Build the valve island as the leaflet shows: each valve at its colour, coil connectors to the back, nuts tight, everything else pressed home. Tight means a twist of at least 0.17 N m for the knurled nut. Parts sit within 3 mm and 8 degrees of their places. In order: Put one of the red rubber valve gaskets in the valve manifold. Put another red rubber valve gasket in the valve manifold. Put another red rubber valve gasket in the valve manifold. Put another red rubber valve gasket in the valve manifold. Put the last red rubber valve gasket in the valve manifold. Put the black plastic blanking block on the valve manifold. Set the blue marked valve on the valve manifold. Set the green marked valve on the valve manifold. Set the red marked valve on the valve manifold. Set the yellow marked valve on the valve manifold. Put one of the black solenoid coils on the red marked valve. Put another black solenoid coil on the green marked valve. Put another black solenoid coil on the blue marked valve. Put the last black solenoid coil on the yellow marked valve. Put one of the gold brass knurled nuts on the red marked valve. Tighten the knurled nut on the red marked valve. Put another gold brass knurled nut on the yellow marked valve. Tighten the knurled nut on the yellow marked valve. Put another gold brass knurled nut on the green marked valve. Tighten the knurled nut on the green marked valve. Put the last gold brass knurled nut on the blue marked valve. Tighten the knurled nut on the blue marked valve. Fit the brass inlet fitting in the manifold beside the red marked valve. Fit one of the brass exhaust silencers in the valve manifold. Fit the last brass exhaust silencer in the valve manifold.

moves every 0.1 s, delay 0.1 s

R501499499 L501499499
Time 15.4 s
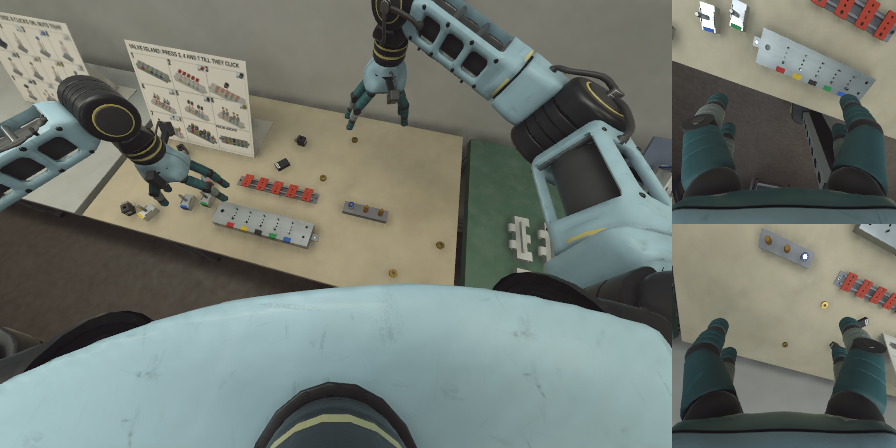C567 R526599362500600500400500492112t519434631i519566631m481566631r481434631e580558309 L420612319500600500600500508112t519566631i519434631m481434631r481566631e376556256

R501501499 L501501499
R501507499e499507500 L501507499e501508502
R501515499e499516500 L501515499e501516502
R501525499e499524500 L501524499e501524501
R501529499e499527500 L501529499e501527501
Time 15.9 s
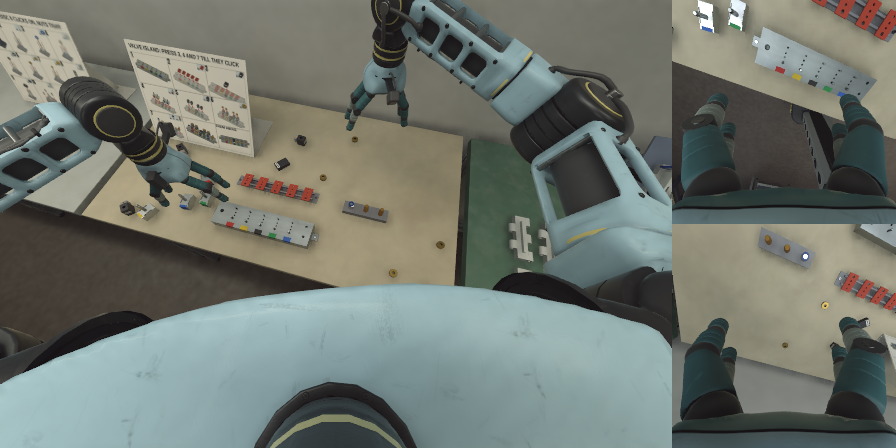C567 R526600363500600500400500492112t519434631i519566631m481566631r481434631e580558309 L420613319500600500600500508112t519566631i519434631m481434631r481566631e376556256

R501529499e499527500 L501529499e501527501
R501527498e499526500 L500526499e500525501
R501526498e499526500 L500525499e500526501
R501524498e499525501 L501524499e500526501
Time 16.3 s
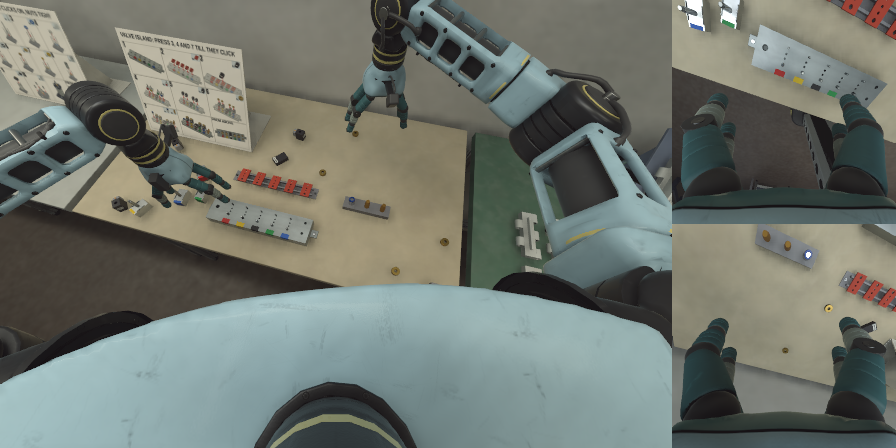C567 R526601363500600500400500492112t519434631i519566631m481566631r481434631e580559309 L420614319500600500600500508112t519566631i519434631m481434631r481566631e377556256

R501526499e499527501 L501526499e500528502
R501528499e498529501 L501529499e500530502
R501530499e498531500 L501530499e500532501
R501529499e498529500 L501529499e500530502
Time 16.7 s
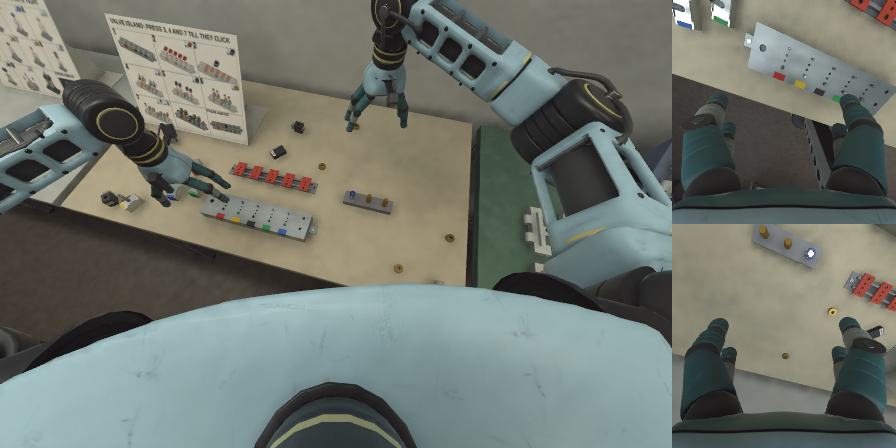C567 R526601363500600500400500492112t519434631i519566631m481566631r481434631e580560309 L420614319500600500600500508112t519566631i519434631m481434631r481566631e376557256

R500527499e498528500 L501526499e501529501
R500522499e499524501 L501521499e500525501
R501514499e498519501 L501514499e500520501
R501507499
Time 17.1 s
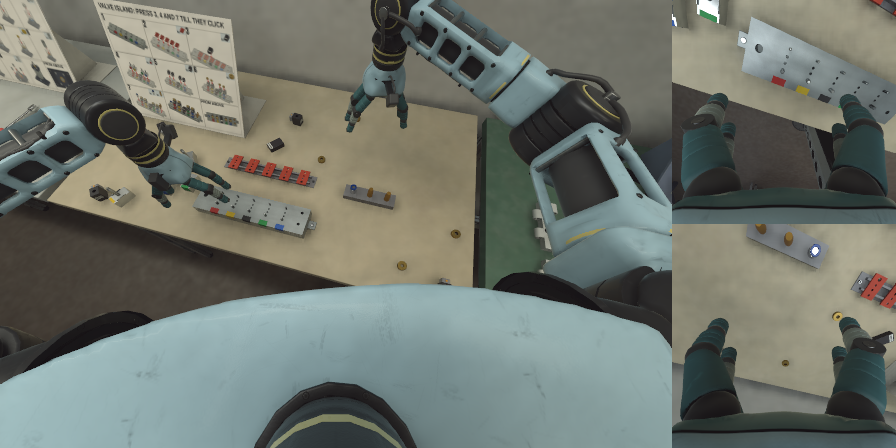C567 R526601363500600500400500492112t519434631i519566631m481566631r481434631e580560309 L420614319500600500600500508112t519566631i519434631m481434631r481566631e376557256

hold
hold
hold
R503497498499496500500t500508500i500492500m500492500r500508500
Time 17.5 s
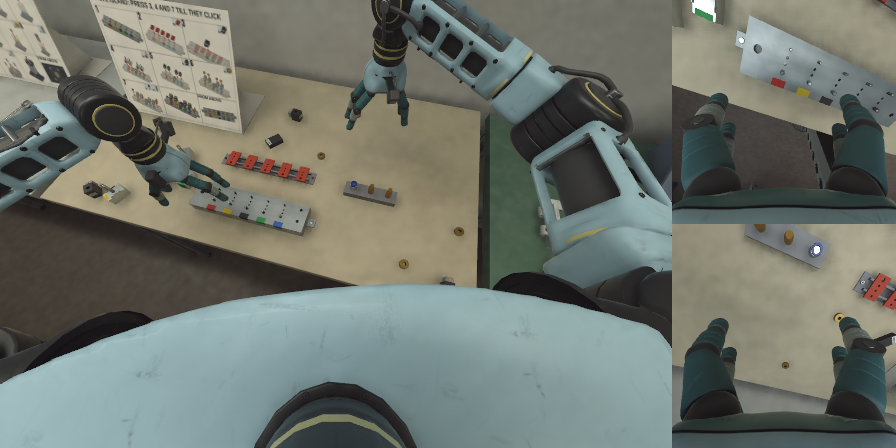C567 R526600363500600500400500492112t519434631i519566631m481566631r481434631e580558309 L420612319500600500600500508112t519566631i519434631m481434631r481566631e376556256

R505495497498491500500t500512500i500488500m500488500r500512500
R509502494495481499500t500511500i500489500m500489500r500511500
R513513492493472498500t500511499i500489499m500489499r500510499
R514524492492471498500t500511500i500489500m500489500r500511500
